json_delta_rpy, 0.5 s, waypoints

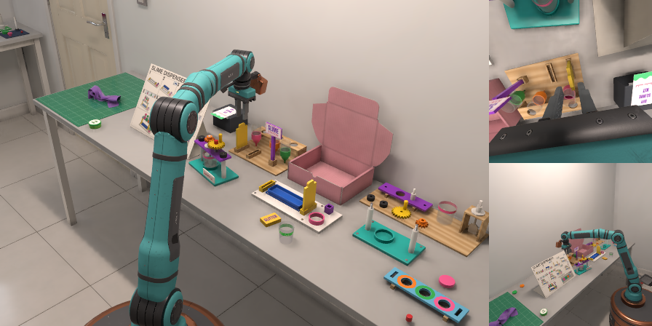R 743 323 967, 0 0 -100, -1 100 0, 28. Base. Camera -519 -999 1838, 60 62 -51, 72 -69 0

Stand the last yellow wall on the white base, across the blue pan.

{"arm": {"position": {"x": -0.1, "y": 0.5, "z": -62.0}}}
